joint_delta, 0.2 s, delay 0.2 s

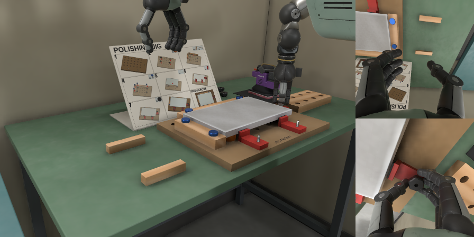R joints 93 34 -125 108 -58 -7 -155, 455 -191 58, 0 -1 -100, 71 -71 0, 25, tips 0 -19 145, 23 14 145, 0 24 147, -23 13 145. L joints 139 67 -128 134 -84 18 72, 381 333 304, 0 0 -100, -19 98 0, 54, tips 0 37 145, 23 -35 146, 0 -35 146, -23 -35 146. Torso joints 871. Base. Camera -336 654 405, 83 -43 -36, -45 -89 0

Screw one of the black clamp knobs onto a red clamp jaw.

R507510501512500500500485t500501500i500500500m500497500r500500500 L501501500501499500501501t500501500i500499500m500500500r500500500 B500500500
